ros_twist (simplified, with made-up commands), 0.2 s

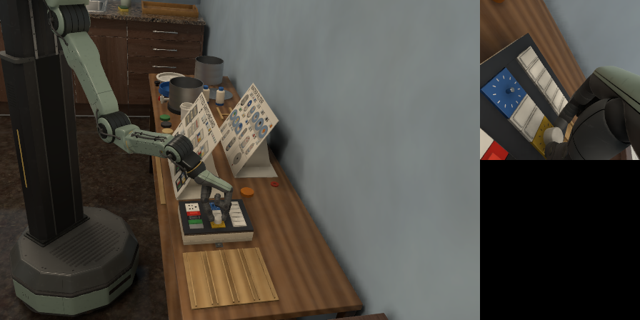R 804 -62 76, 30 -28 -91, 72 69 3, 9, tips 19 36 148, 21 75 150, 9 54 76, -13 52 67. Base. Camera 1351 -1033 927, -39 78 -49, 85 51 12

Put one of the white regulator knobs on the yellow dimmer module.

twist: {linear: {x: 0.000, y: 0.000, z: 0.000}, angular: {x: 0.00, y: 0.00, z: 0.00}}
gripper: {position: 0.007}
thumb: {thumb_x: -0.006, thumb_y: -0.044, thumb_z: 0.009}
index: {index_x: -0.006, index_y: 0.055, index_z: 0.014}
middle: {middle_x: 0.000, middle_y: 0.000, middle_z: 0.000}
ring: {ring_x: 0.000, ring_y: 0.000, ring_z: 0.000}
cmd_vel: {linear: {x: 0.000, y: 0.000}, angular: {z: 0.00}}
